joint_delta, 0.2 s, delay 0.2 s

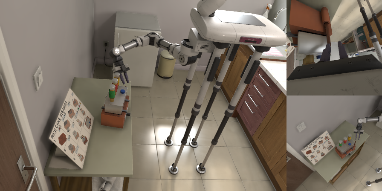R joints 58 88 -95 101 132 -81 91, 657 56 184, -40 57 -71, -81 -58 -1, 24. Torso joints 672. Base. Camera 715 1347 1113, -12 -77 -62, -99 6 12

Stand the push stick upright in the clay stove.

R597537550683535530589520 T507 B500500500
